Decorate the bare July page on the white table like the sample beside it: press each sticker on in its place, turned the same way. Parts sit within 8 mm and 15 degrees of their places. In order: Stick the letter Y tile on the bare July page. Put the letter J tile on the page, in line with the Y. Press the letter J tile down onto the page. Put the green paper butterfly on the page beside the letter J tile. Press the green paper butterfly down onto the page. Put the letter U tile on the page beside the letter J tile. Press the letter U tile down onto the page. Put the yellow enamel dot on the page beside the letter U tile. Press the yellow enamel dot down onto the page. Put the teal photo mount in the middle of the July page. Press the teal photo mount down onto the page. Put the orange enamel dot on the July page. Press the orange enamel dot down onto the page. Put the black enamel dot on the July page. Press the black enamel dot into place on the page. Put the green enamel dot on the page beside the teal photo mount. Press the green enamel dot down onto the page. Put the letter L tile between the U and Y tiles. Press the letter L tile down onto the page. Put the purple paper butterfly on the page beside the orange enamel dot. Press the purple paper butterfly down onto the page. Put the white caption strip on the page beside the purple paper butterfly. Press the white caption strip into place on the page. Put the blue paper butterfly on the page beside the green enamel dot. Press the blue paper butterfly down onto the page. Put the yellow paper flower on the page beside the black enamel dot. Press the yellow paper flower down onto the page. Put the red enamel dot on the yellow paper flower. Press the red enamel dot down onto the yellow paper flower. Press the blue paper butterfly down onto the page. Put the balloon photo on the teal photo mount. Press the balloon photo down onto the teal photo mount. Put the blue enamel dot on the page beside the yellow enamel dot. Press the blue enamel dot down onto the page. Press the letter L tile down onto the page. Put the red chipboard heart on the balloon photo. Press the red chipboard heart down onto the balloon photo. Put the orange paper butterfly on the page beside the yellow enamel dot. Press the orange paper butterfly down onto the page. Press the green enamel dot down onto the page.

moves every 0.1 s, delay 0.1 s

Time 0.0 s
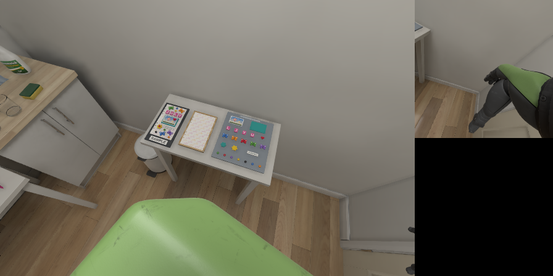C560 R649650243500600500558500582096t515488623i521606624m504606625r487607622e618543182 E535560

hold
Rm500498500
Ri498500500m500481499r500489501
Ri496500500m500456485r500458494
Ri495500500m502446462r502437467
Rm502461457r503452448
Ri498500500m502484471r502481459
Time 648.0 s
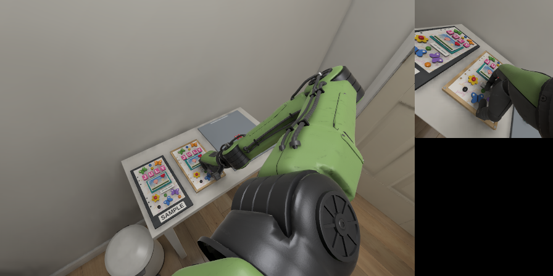C548 R504659344498600492434505575012t517528607i518566607m507543574r490540566e573558336 E449548

hold
hold
hold
R500500500499499500500
R500501500498498500500
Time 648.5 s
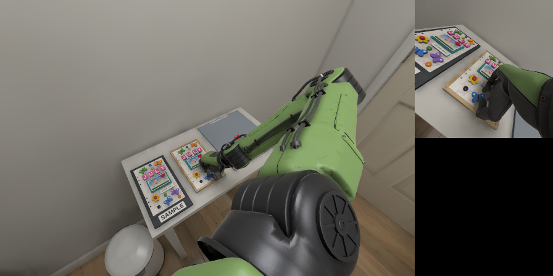C548 R503660344498600491433505574012t517528607i518566607m507543574r490540566e573558336 E449548

R500502500497498499500
R500502500497499498500
hold
R499501500499500500500
hold
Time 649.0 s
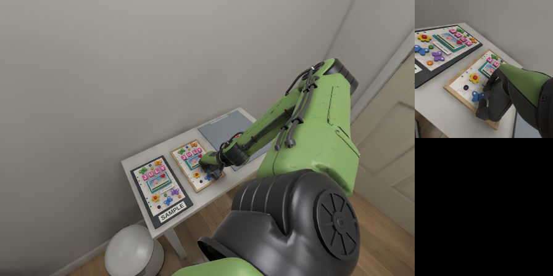C548 R504660344500599487431509572012t517528607i518566607m507543574r490540566e569555339 E449548

hold
R500499500501500501500i500501501
R500498500502501501500
R501499499501500500500
R500501500498499499500
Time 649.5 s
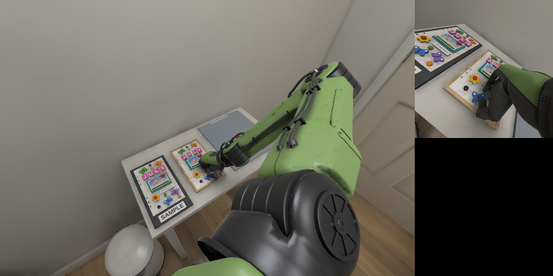C548 R503660344499599488432508572012t517528607i518566608m507543574r490540566e570556338 E449548

hold
hold
hold
hold
R501499500501500500500
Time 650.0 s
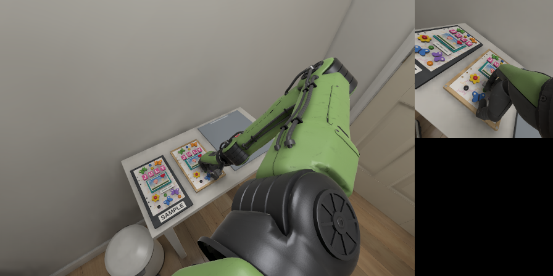C548 R503660344499599487431509572012t517528607i518566607m507543574r490540566e568554339 E449548

R500499500502501501500
R500500499500500500500i499500500
R500501499498499499500
hold
R500500500499500499500
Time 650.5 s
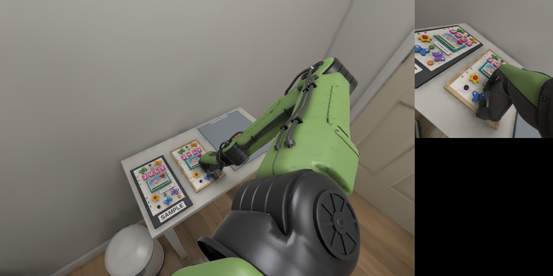C548 R503660344500599486431510572012t517528607i517566607m507543574r490540566e568554339 E449548

hold
Ri500500501
hold
hold
R500499500502501501500
R500498500504502502500
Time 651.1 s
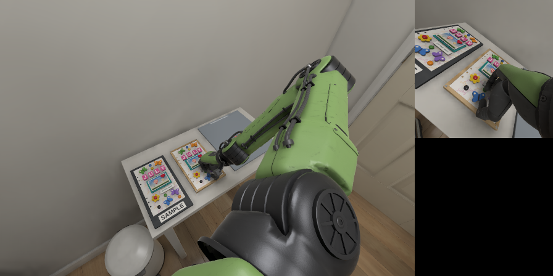C548 R504660344500599487431509572012t517528607i517566608m507543574r490540566e569555339 E449548

hold
hold
R499501500499499499500
R499503500497498498500
R500503500497499498500
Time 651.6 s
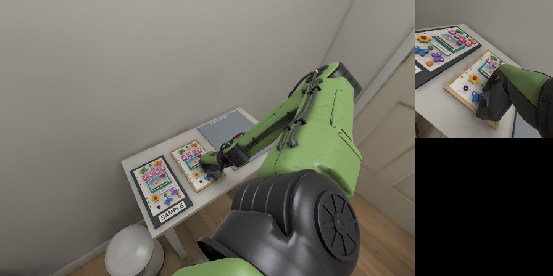C548 R504660344500599487431509572012t517528607i517566608m507543574r490540566e569555339 E449548

R500501500
R500499499501501501500
R501498499504501502500i500501501
R500498499503501502500i500501500
R500499500
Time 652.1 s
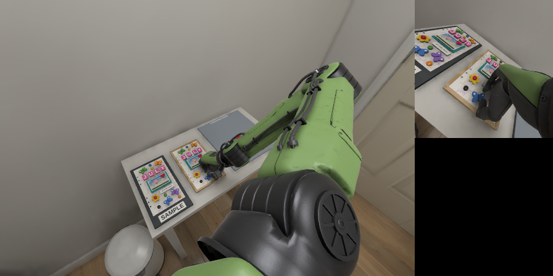C548 R503660344498599490432506573012t517528607i518566608m507543574r490540566e572557337 E449548

R499501500498499499500
R500502501496498498500
R500502501497499498500
hold
R500499499502501501500
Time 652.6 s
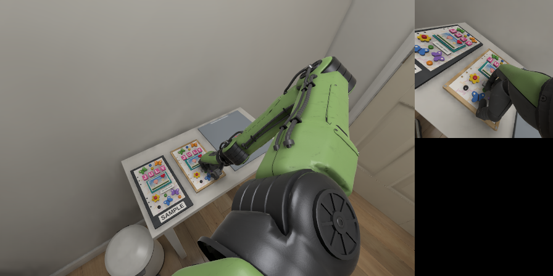C548 R504661344500599486431510572012t517528607i518566607m507543574r490540566e568554340 E449548

R500497499504501502500
R500498499503501502500
hold
R500501500498499499500
R500502500496499498500
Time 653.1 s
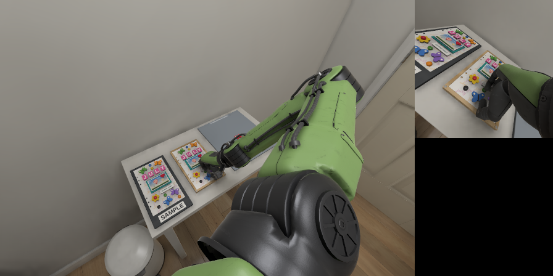C548 R503660344498599489432506573012t517528607i518566608m507543574r490540566e572557337 E449548

R499502501497499498500
R500500500
R501498499502501501500
R500497499504502502500
R500497499504502501500
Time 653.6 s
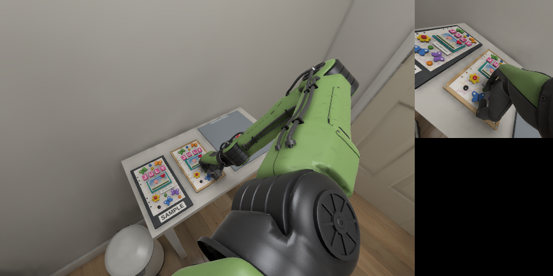C548 R504660344499599488432508573012t517528607i518566608m507543574r490540566e569555339 E449548

R500498500
R499499500501501500500
hold
hold
hold
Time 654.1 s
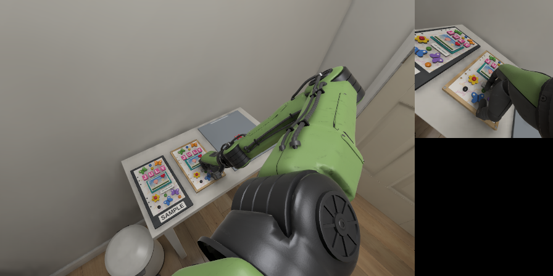C548 R503659344498600491433505574012t517528607i518566608m507543574r490540566e573558336 E449548

R499498500
R499492500e500492500
R500484500e501485499
R501481499e502482499
R501485499e501486499
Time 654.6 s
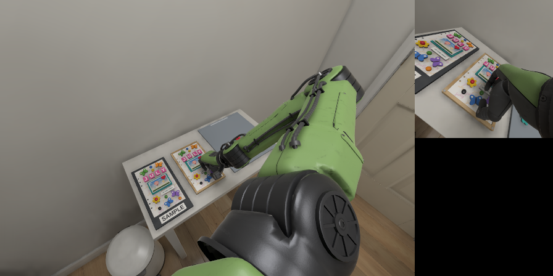C548 R503659344498600491433505574012t517528607i518566608m507543574r490540566e573558336 E449548

hold
hold
hold
hold
hold
